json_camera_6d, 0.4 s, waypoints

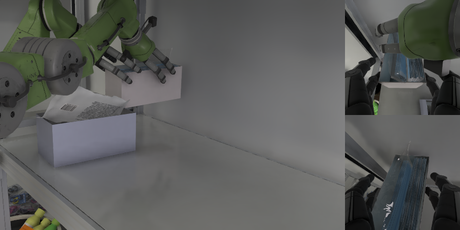R -66 -142 1123, 26 41 87, 80 42 -44, 122, tips 18 -69 147, 18 69 146, -18 59 148, -18 -59 148. L -145 -127 1064, 60 44 67, 60 31 -74, 116, tips 18 66 146, 18 -66 146, -18 -53 149, -18 53 149. Camera 335, 4 -97 -26
{"right": {"position": [-0.066, -0.142, 1.123], "rotation": [0.546, -0.810, 0.215, 0.796, 0.421, -0.436], "gripper": 0.122, "thumb": [0.018, -0.069, 0.147], "index": [0.018, 0.069, 0.146], "middle": [-0.018, 0.059, 0.148], "ring": [-0.018, -0.059, 0.148]}, "left": {"position": [-0.145, -0.127, 1.064], "rotation": [0.531, -0.844, 0.079, 0.599, 0.308, -0.739], "gripper": 0.116, "thumb": [0.018, 0.066, 0.146], "index": [0.018, -0.066, 0.146], "middle": [-0.018, -0.053, 0.149], "ring": [-0.018, 0.053, 0.149]}}

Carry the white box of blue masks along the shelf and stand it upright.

{"right": {"position": [-0.069, -0.163, 1.111], "rotation": [0.537, -0.822, 0.192, 0.799, 0.422, -0.428], "gripper": 0.122, "thumb": [0.018, -0.069, 0.146], "index": [0.018, 0.069, 0.146], "middle": [-0.018, 0.050, 0.149], "ring": [-0.018, -0.052, 0.149]}, "left": {"position": [-0.148, -0.146, 1.054], "rotation": [0.523, -0.851, 0.053, 0.597, 0.321, -0.735], "gripper": 0.116, "thumb": [0.018, 0.066, 0.146], "index": [0.018, -0.066, 0.146], "middle": [-0.018, -0.044, 0.149], "ring": [-0.018, 0.044, 0.149]}}
